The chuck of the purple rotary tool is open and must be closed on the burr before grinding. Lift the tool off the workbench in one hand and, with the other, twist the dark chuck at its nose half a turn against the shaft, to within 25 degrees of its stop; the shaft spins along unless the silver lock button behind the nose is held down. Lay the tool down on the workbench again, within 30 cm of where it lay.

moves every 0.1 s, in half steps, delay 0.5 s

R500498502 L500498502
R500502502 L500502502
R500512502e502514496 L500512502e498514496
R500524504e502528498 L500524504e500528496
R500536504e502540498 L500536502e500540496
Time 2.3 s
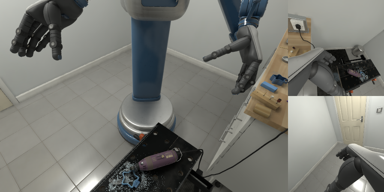C545 R421566359481567429407511535136t521485675i530648677m506649678r482650673l460647646e386451415 L577591372428562469437459565136t521515675i530352677m506351678r482350673l460353646e654604490

R500544502e504546492 L500544502e498544500
R500550502e504550490 L500550502e496546504
R500548502e504548492 L500548502e496544502
R500538502e502542498 L500540502e498542496
R500536502e502542498 L500538502e500542494
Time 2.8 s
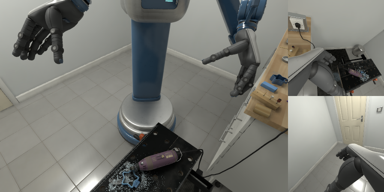C545 R421571359481568429407511535136t521485675i530648677m506649678r482650673l460647646e386456415 L577596372428562469437459565136t521515675i530352677m506351678r482350673l460353646e654609490

R500538504e502544498 L500538502e500542496
R500542504e502544496 L500540502e498542496
R500538502e502542498 L500538502e500542494
R500540502e502544498 L500540502e500544496
R500538502e502544498 L500540502e500544496
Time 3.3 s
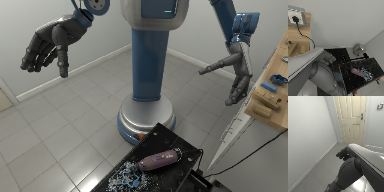C545 R421583359481567429407511535136t521485675i530648677m506649678r482650673l460647646e386468414 L577608372428562469437458565136t521515675i530352677m506351678r482350673l460353646e653620491

R500540502e502544498 L500540502e498544496
R500540502e502544496 L500540502e498542496
R500540502e502542496 L500538502e500542496
R500536502e502540498 L500536502e500540494
R500530502e500536504 L500530502e502540490
